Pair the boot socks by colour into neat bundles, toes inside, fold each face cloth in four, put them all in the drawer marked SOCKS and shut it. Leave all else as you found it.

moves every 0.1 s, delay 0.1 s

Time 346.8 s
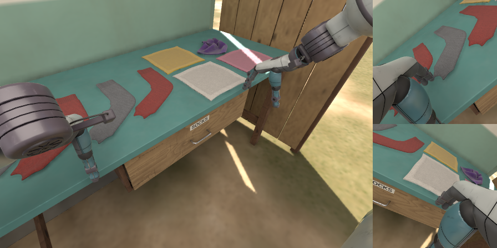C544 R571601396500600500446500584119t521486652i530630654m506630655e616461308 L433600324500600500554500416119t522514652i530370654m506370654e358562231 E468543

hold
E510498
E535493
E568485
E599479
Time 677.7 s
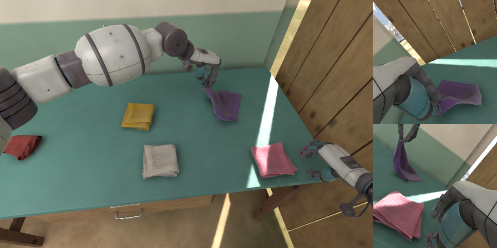C552 R604646318497594534490466594036t521530653i530586654m506586654e627615164 L520618396512599508415514450001t520456654i530434655m506435655e396567316 E494552

L490475492502491497500e481491492
L491477491502491497500e482493491
L491477490501491497500e483494491
L490477491502491497500e484494492
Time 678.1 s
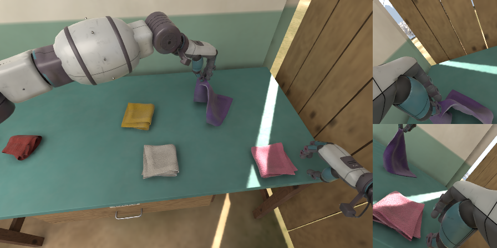C552 R604646319497594534490466593036t521530653i530586654m506586654e627615164 L516608393515598512423520439001t520456654i530434655m506435655e388563313 E494552

L490478491502491498500
L490478490502492498500
L490477491503492498500
L490479491503491498500
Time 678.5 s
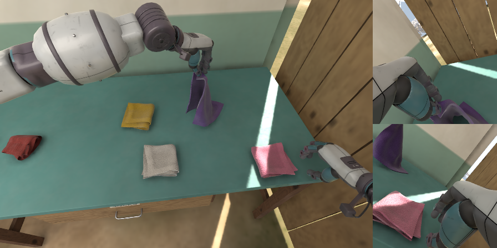C552 R604645318497594534490466594036t521530653i530586654m506586654e627615164 L512599389517597517431524432001t519456654i530434655m506434655e383562310 E494552

L489480490502491498500
L489478490502491498500
L489479490502491498500
L489480490503491498500e491494494
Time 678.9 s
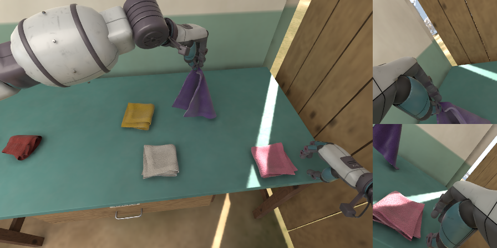C552 R604646318497594534490466593036t521530653i530586654m506586654e627615164 L507588385517596524443529423000t520454654i530435655m506438654e377561306 E494552

L490482491503492498500
L491484492502493499500
L493489493501495499500
L495491496501496499500
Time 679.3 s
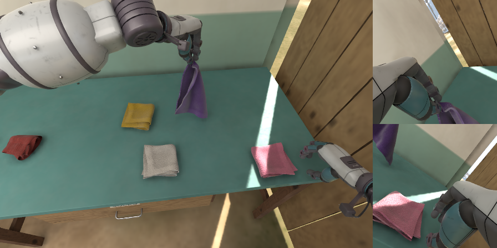C552 R604646319497594534490466594036t521530653i530586654m506586654e627615164 L503581382517594529453534418000t520454654i530435655m506438654e374560304 E494552

L497495497
hold
hold
hold
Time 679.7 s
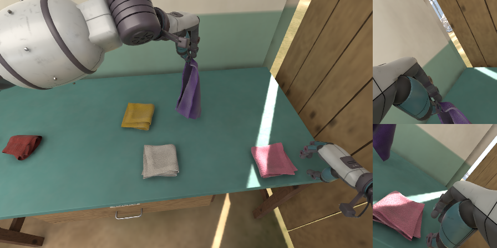C552 R604646319497594534490466594036t521530653i530586654m506586654e627615164 L502579380517594530455535417000t520454654i530435655m506438654e374559304 E494552

hold
hold
hold
hold
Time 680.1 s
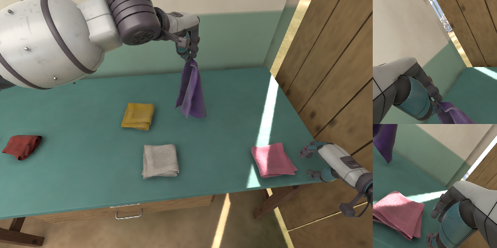C552 R604646318497594534490466594036t521530653i530586654m506586654e627615164 L502579381517594530455534417000t520454654i530435655m506438654e374559304 E494552

hold
hold
hold
hold
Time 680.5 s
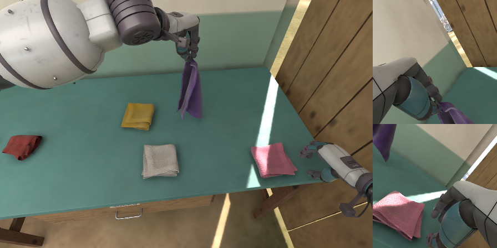C552 R604646318497594534490466594036t521530653i530586654m506586654e627615164 L502579381517594530455534417000t520454654i530435655m506438654e374559304 E494552

hold
hold
hold
hold
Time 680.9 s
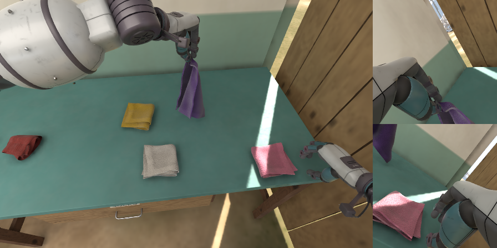C552 R604646319497594534490466594036t521530653i530586654m506586654e627615164 L502579381517594530455534417000t520454654i530435655m506438654e374559304 E494552

hold
hold
hold
hold
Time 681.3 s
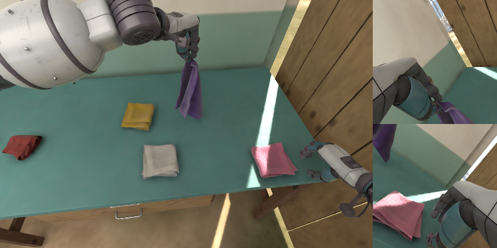C552 R604646318497594534490466594036t521530653i530586654m506586654e627615164 L502579381517594530455534417000t520454654i530435655m506438654e374559304 E494552

hold
hold
hold
hold
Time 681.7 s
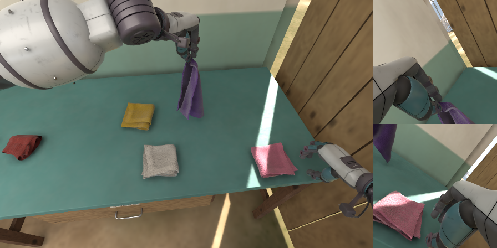C552 R604646318497594534490466594036t521530653i530586654m506586654e627615164 L502579381517594530455534417000t520454654i530435655m506438654e374559304 E494552

hold
hold
hold
hold
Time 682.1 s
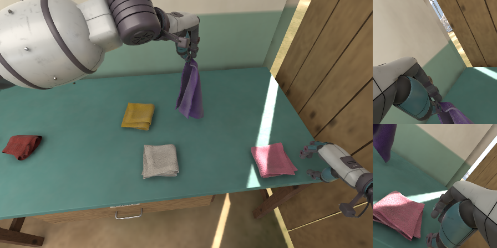C552 R604646318497594534490466594036t521530653i530586654m506586654e627615164 L502579381517594530455534417000t520454654i530435655m506438654e374559304 E494552

hold
hold
hold
hold
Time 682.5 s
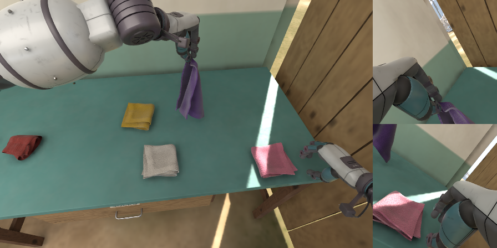C552 R604646318497594534490466594036t521530653i530586654m506586654e627615164 L502579381517594530455534417000t520454654i530435655m506438654e374559304 E494552

hold
hold
hold
hold
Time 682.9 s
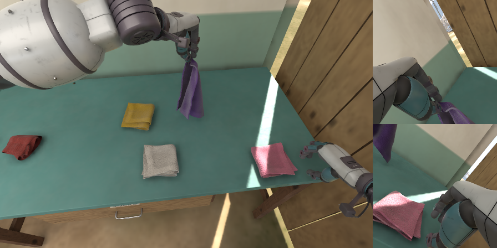C552 R604646318497594534490466594036t521530653i530586654m506586654e627615164 L502579381517594530455534417000t520454654i530435655m506438654e374559304 E494552

hold
hold
hold
hold
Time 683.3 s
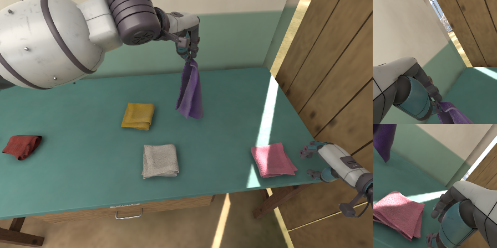C552 R604646318497594534490466594036t521530653i530586654m506586654e627615164 L502579381517594530455534417000t520454654i530435655m506438654e374559304 E494552

hold
hold
hold
hold
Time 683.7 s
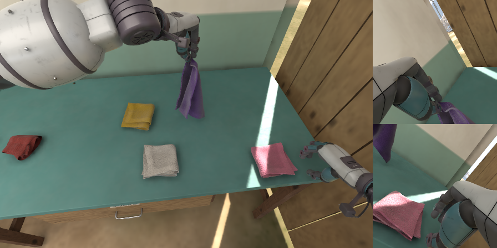C552 R604646318497594534490466594036t521530653i530586654m506586654e627615164 L502579381517594530455534417000t520454654i530435655m506438654e374559304 E494552

hold
hold
hold
hold
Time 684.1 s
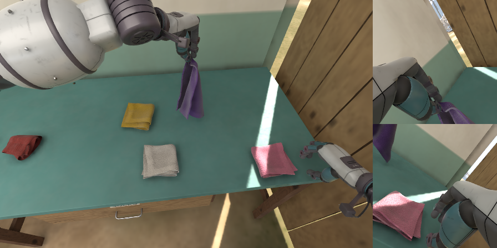C552 R604646318497594534490466594036t521530653i530586654m506586654e627615164 L502579381517594530455534417000t520454654i530435655m506438654e374559304 E494552

hold
hold
hold
hold
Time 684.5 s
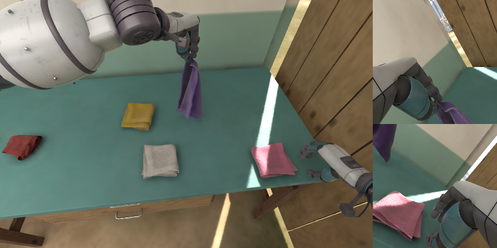C552 R604646318497594534490466594036t521530653i530586654m506586654e627615164 L502579381517594530455534417000t520454654i530435655m506438654e374559304 E494552

hold
hold
hold
hold
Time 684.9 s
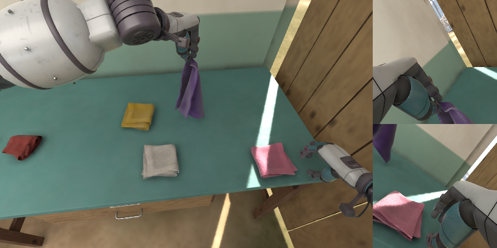C552 R604646318497594534490466594036t521530653i530586654m506586654e627615164 L502579381517594530455534417000t520454654i530435655m506438654e374559304 E494552

hold
hold
hold
hold
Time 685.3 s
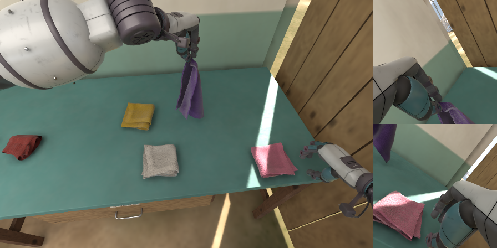C552 R604646318497594534490466594036t521530653i530586654m506586654e627615164 L502579381517594530455534417000t520454654i530435655m506438654e374559304 E494552

hold
hold
hold
hold
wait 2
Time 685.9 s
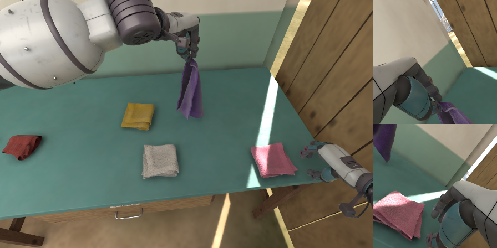C552 R604646318497594534490466594036t521530653i530586654m506586654e627615164 L502579381517594530455534417000t520454654i530435655m506438654e374559304 E494552

hold
hold
hold
hold
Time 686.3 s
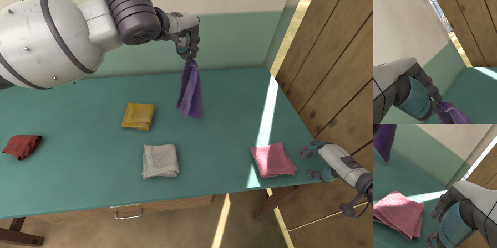C552 R604646318497594534490466594036t521530653i530586654m506586654e627615164 L502579381517594530455534417000t520454654i530435655m506438654e374559304 E494552

hold
R497496507500500501500t500497500i500503500m500503500 L500500501500499500500
R494492516500501503500t500495500i500505500m500505500 L500499501500498500500
R490488526500501504500 L500499502500497500500
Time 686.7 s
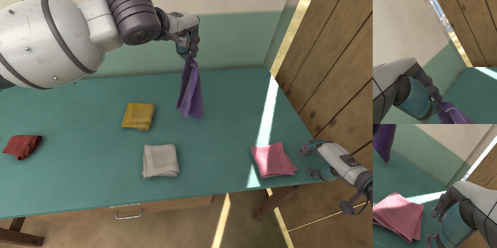C552 R603644321496594534491466593038t521529653i530587654m506587654e627615166 L502579381516594530456534417000t520454654i530435655m506438654e374560304 E494552

R486486533499502505500 L501499502500497500500
R484484535499502506500 L502499502500496500500
R483484533500502506500 L501499502500496501500
R482485529500502506500 L501499501500496501500
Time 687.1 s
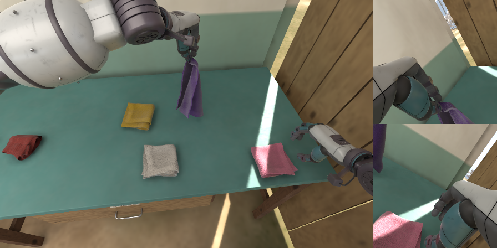C552 R596638336488594533497466594045t521525653i530591654m506591654e629625186 L502579381514594531461534415000t520454654i530435655m506438654e376560305 E494552

R481486526500502507500 L500498501500496500500
R480488522500502508500 L501498501500497500500
R480490519500502509500 L501499502500497500500
R479491517500503511500 L501499502501496500500
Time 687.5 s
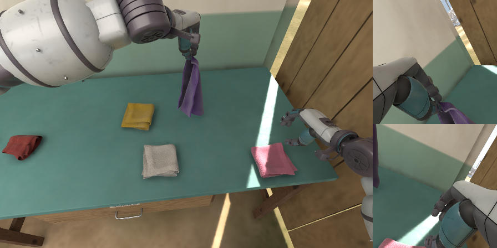C552 R587633346479592533503467594045t521525653i530591654m506591654e627632200 L502578382513594532465534413000t519454654i530435655m506438654e378560307 E494552

R478492515500504513500 L501499501500496500500
R476492513500504513500 L501498501500496500500
R475492512500503513500 L501498502500496500500
R474493511500503513500 L501499502500496500500
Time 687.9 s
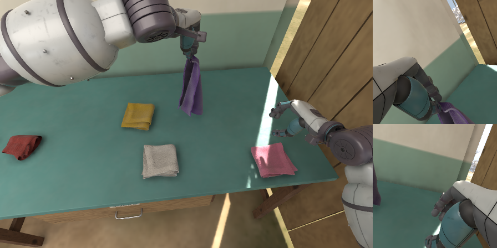C552 R576629352463587534515469594045t521525653i530591654m506591654e619639208 L503577383511594533471534411000t519454653i530435655m506438654e380560308 E494552

R473495510499504513500 L501499501500496500500
R473496508499504513500 L501498501500497501500
R473496507500504513500 L501498501500497501500e504495504
R473496506500504513500 L500499502500496500500e504496504
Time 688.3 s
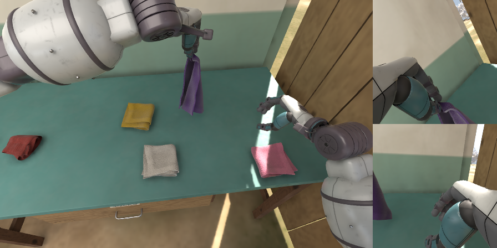C552 R564627356450578536526474593045t521525653i530591654m506591654e607647213 L503577384509594533475534409000t519454653i530435655m506438654e382559310 E494552

R473497506499503513500 L501499502500496500500
R474498506499503513500 L501499502500496500500
R474498506500504513500 L501497502501496500500
R473499505500504513500e458513500 L501498501500496500500
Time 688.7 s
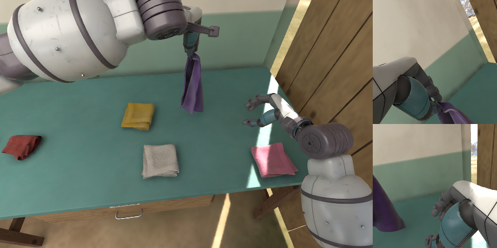C552 R552625358437568538535481592045t521525653i530591654m506591654e592653216 L503576384507594534481534408000t519454653i530435655m506438654e384558311 E494552

R472498504500504513500e461511500 L501498501500496500500
R472499503499504513500e478506498 L501498501500497500500
R472501503499504513500e496501496 L501500502500497501500
R473500503500503513500e497500496 L501498502500496500500
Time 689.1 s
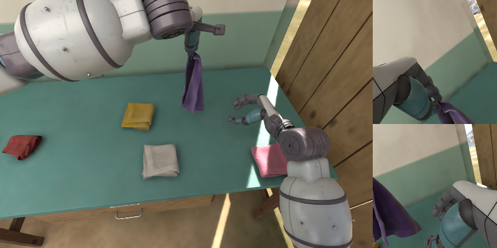C552 R540624360428555541543489590045t521525653i530591654m506591654e583656216 L503576385505594534485534407000t519454653i530435655m506438654e387558313 E494552

R473500502500503513500e492502495 L502499501500496500500
R475501501500503512500e493502495 L501500501500497500500
R478500500500503510500e496501496 L500498502500497500500
R485501500499502507500e499500497
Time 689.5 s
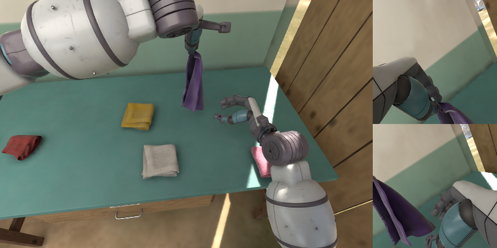C552 R529623361421542545548497587045t521525653i530591654m506591654e580656214 L504575386503594534490534406000t519454653i530435655m506438654e389558314 E494552

R490501500499501505500e501499499 L501499501500499501500
R495500500e501499499
Re501500499
R500500500
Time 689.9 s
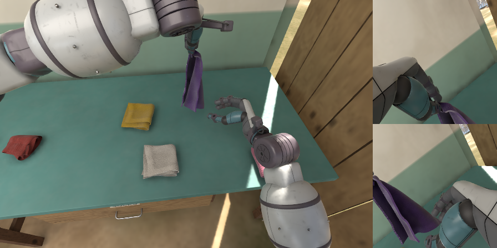C552 R526623361420539545549500587045t521525653i530591654m506591654e580656214 L504575386502594534491534406000t519454653i530435655m506438654e390557315 E494552

hold
hold
hold
hold
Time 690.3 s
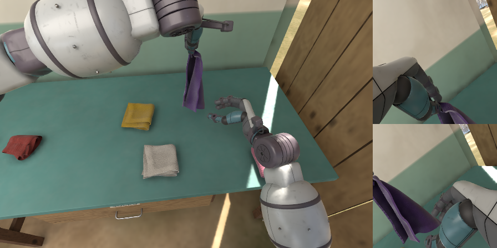C552 R526624361420539545549500587045t521525653i530591654m506591654e580656214 L504575386502594534491534406000t519454653i530435655m506438654e390557315 E494552

hold
hold
hold
hold
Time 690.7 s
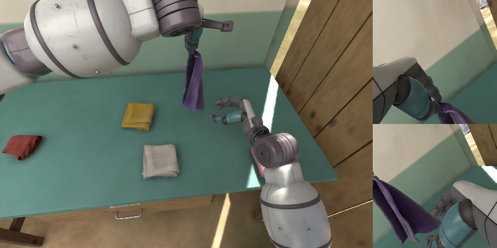C552 R526624361420539545549500587045t521525653i530591654m506591654e580656214 L504575386502594534491534406000t519454653i530435655m506438654e390557315 E494552

hold
hold
hold
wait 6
R495499501501501501500t500502500i500498500m500498500e497501500
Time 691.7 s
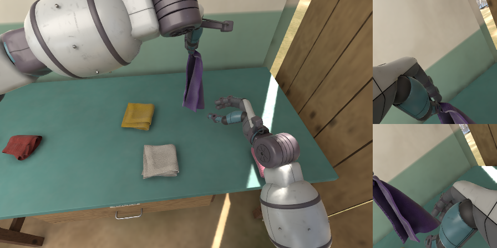C552 R526624361420539545549500587045t521525653i530591654m506591654e580656214 L504575386502594534491534406000t519454653i530435655m506438654e390557315 E494552

R490497502501502501500t501504500i500499500m500499500e493502501
R484497503501504501500t501508499i500497500m500498500e488503503
R479497505501505502500t500501500i500499500e485503504
R477499507502506503500t500502500i500498500e483504505
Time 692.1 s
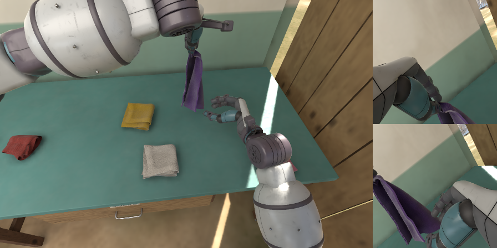C552 R520622362422537550554500584038t522531653i530588654m506589654e576657215 L504575386502594534491534406000t519454653i530435655m506438654e390557315 E494552

R478499509502505503500t500497500i500500501e484503506
R480502509501503501500t500498500e492502510
R481503510e501500515 L500499500
R484507511e509499516
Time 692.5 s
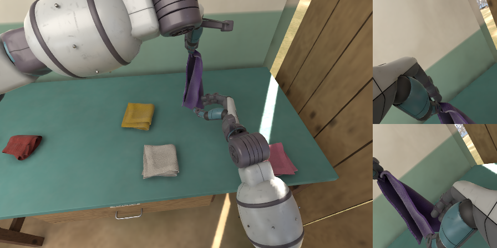C552 R511623367423534554558500582040t521528653i530588655m506588654e572658219 L504575386502594534491534406000t519454653i530435655m506438654e390557315 E494552

R487507510i500500499e512498515
R491506508e512498512
R494504505e509498508 L500500500500500499500
R498502502e505499504
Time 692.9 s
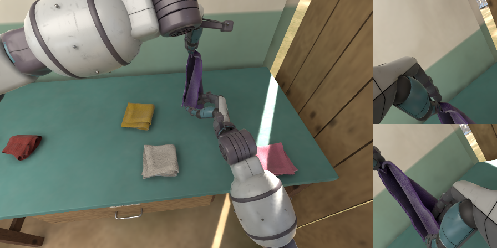C552 R506625370423534554558500582040t521528653i530588654m506588654e575658223 L504575386502594534491534406000t519454653i530435655m506438654e390557315 E494552

Re503500501
hold
hold
L500500500
